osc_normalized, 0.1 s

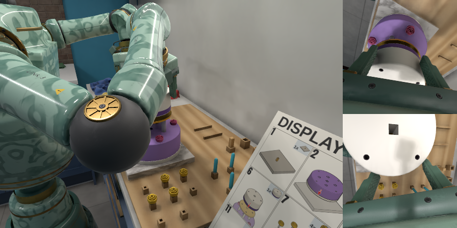R 409 -166 217, 19 31 -93, 90 32 29, 81. L 369 -45 214, 5 -18 -98, 94 34 -2, 81. Base. Camera 256 -721 431, 29 87 -40, 95 -32 -1

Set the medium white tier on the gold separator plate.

[0.000, -0.001, -0.022, 0.000, 0.000, 0.000, -0.45, 0.000, -0.001, -0.023, 0.000, 0.000, 0.000, -0.46, 0.000, 0.000, 0.000]
